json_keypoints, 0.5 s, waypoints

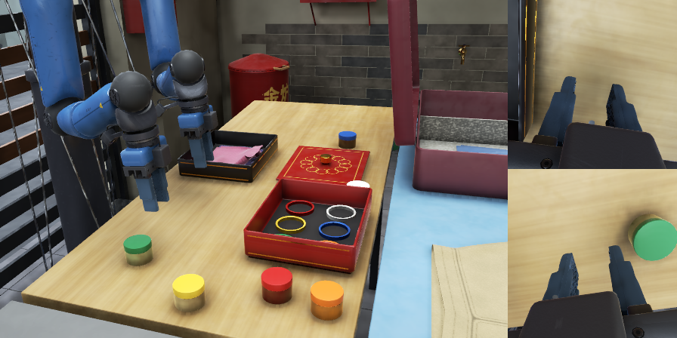R 349 -334 92, 10 1 -100, 1 -100 -1, 34. L 350 -105 91, 10 0 -99, 1 -100 0, 34. Base. Camera 835 -1091 526, -31 86 -39, 94 33 -4
{"right": {"points": [337.8, -335.1, 211.4, 349.1, -307.1, 92.2, 349.8, -360.8, 91.7]}, "left": {"points": [338.2, -105.0, 210.8, 350.7, -131.9, 91.5, 350.1, -78.1, 91.4]}, "base": [0.0, 0.0, 0.000]}

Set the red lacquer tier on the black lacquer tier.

{"right": {"points": [488.6, -344.8, 215.8, 518.5, -317.0, 99.7, 518.7, -370.8, 99.4]}, "left": {"points": [490.5, -104.3, 216.2, 520.9, -131.3, 100.2, 520.8, -77.5, 100.1]}}
